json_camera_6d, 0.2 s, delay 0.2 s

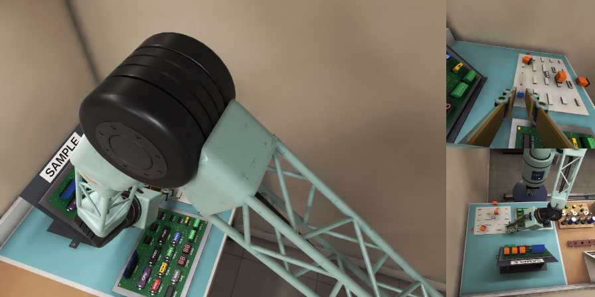R -188 126 1029, 23 -10 97, 95 24 -20, 27. Camera 907, -1 -64 -77
{"arm": {"position": [-0.188, 0.126, 1.029], "rotation": [0.208, -0.967, -0.147, 0.951, 0.235, -0.202], "gripper": 0.027}}

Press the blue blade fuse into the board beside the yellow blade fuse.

{"arm": {"position": [-0.188, 0.124, 1.027], "rotation": [0.209, -0.967, -0.145, 0.951, 0.236, -0.202], "gripper": 0.016}}
